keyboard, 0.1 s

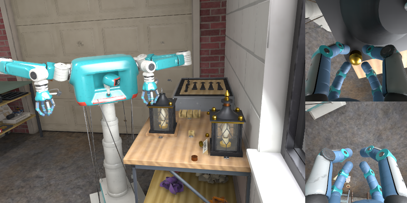R -599 419 1237, 0 100 0, -72 0 -69, 22, tips 0 -18 123, 18 0 124, 0 18 124, -17 0 123. L -37 435 1383, 0 100 0, 97 0 23, 33, tips 0 23 123, 23 0 123, 0 -23 123, -23 0 123. Base. Camera 645, -2 30 95, 100 6 0

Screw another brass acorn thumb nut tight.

R> x1 L> s1 q1
